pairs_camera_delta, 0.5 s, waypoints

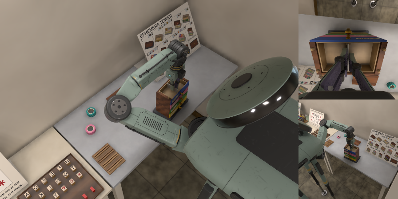R 118 -64 1327, -1 59 81, -62 63 -46, 2. Base. Camera 2005, 0 -59 -81

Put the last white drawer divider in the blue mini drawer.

rotation rx=+0.1 ry=+0.0 rz=+0.0 grip=+13 | base forward=+0 left=+0 turn_left=+0.0
